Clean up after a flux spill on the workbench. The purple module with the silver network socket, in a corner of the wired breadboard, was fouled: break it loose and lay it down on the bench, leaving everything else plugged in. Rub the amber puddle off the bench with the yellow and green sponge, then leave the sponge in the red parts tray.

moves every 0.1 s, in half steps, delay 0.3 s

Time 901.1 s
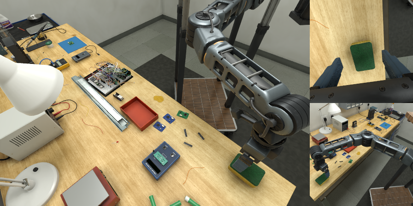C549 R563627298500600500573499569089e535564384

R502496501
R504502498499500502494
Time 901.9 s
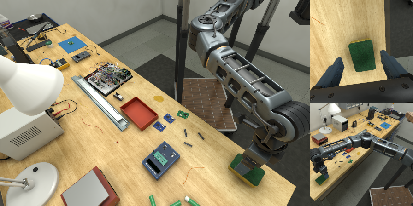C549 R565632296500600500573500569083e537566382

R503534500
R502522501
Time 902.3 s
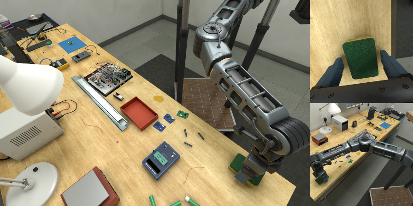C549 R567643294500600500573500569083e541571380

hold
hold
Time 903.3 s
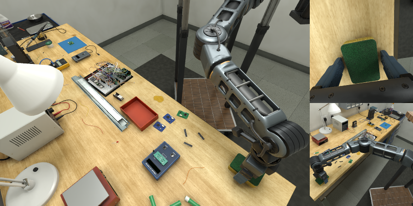C549 R567645294500600500573500569083e542573379

hold
hold
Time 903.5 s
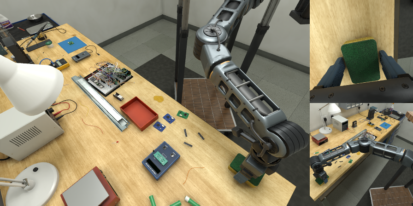C549 R567645294500600500573500569075e542573379

hold
hold
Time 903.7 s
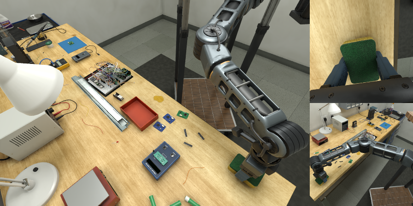C549 R567645294500600500573500569053e542573379

hold
hold
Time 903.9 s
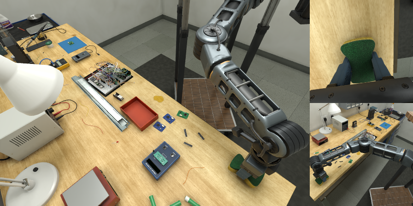C549 R567645294500600500573500569045e542573379

hold
R500484503
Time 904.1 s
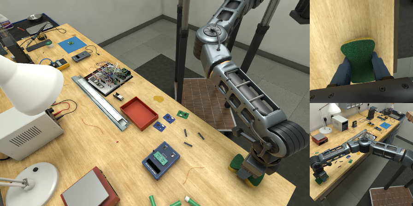C549 R567645294500600500573500569045e542573379

R500468503
R500448503
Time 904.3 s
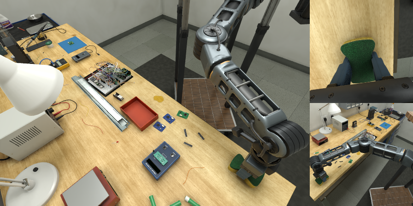C549 R567645294500600500573500569045e542573379

R499434504e492464504
R493432512e485460508
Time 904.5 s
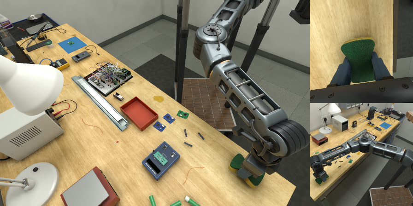C549 R567643294500600500573500569045e541573380

R486436520e479466516
R485452521e480474515
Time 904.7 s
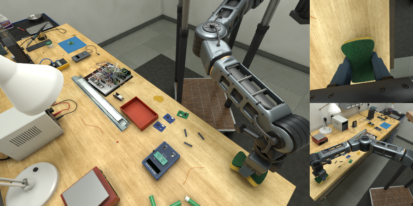C549 R567637294500600500573500569045e541571380

R487468518e483482514
R493486512e492498506
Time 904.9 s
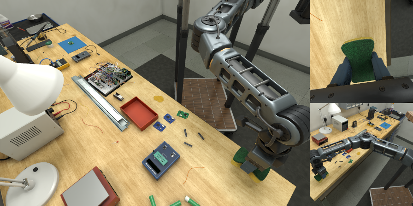C549 R566630295500600500573500569045e539566381

hold
hold
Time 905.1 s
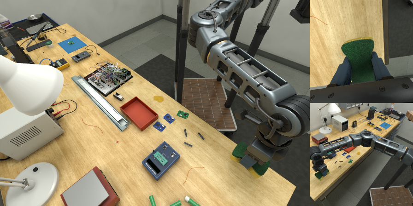C549 R564626297500600500573500569045e536563383

hold
hold
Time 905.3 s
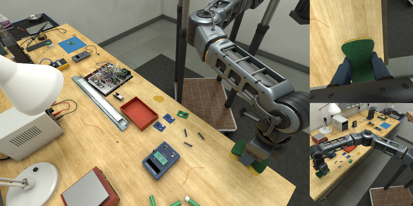C549 R564624298500600500573500569045e535562384

R489496517
R476498535
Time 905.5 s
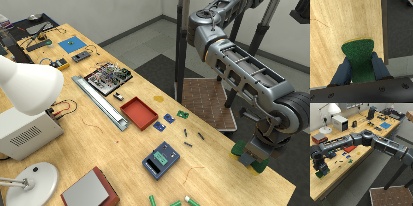C549 R564625298500600500573500569045e535562384

R459500555
R446500570e440496565
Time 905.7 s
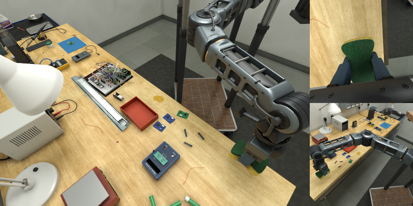C549 R564625298500600500573500569045e535562384

R439500579
R438500583
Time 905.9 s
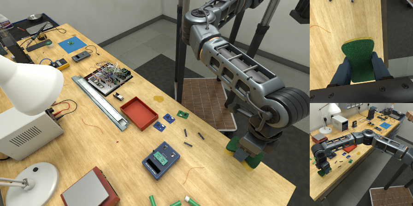C549 R560625303500600500573500569045e532563387

R438500583
R434500585e449496585
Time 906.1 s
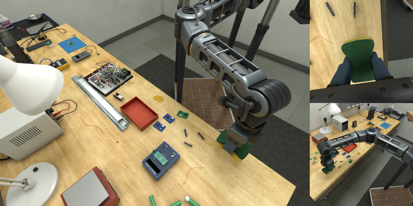C549 R553626311500600500573501569045e525562394

R436500582
R436500585
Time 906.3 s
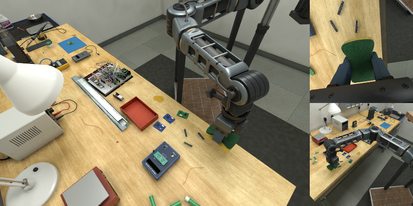C549 R547626319500600500573500569045e519563402

R438500583
R436502585500502500500e471502588
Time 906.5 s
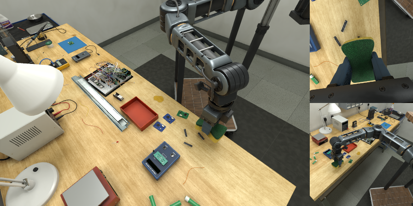C549 R539626328500600500573501569045e513562412

R438502583e475494589
R438500583
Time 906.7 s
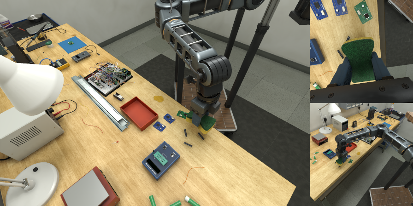C549 R532627337500600500573500569045e508563422

R438500583
R438500583
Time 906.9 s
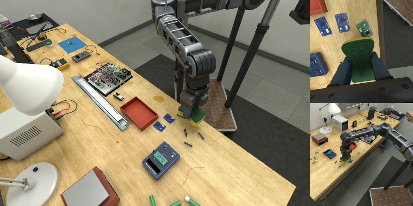C549 R523627348500600499573501568045e503562437

R439510582
R442520579e498504577
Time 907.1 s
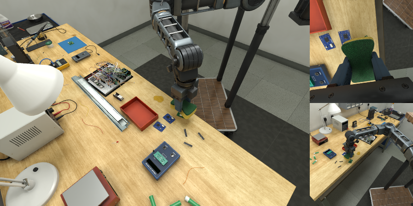C549 R516628357500600499573501568045e502563447

R450540565
R461554553
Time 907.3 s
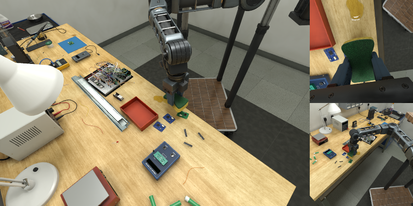C549 R509629366500600499573501568045e501564456

R476554535
R486536520
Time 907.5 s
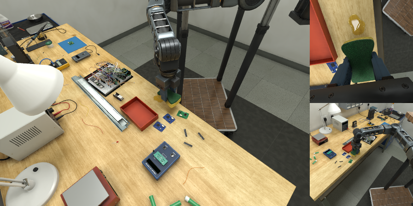C549 R504631372500600500573501568045e501564460

R495518509
hold
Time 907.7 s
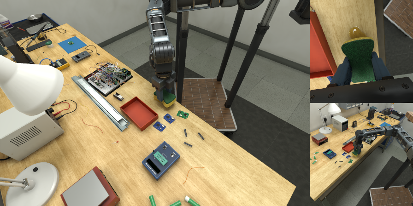C549 R500640377500600500573500568045e501569467

hold
hold
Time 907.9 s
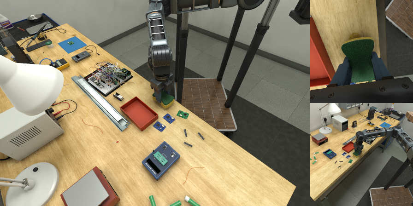C549 R499642378500600500573500568045e502570468

hold
hold
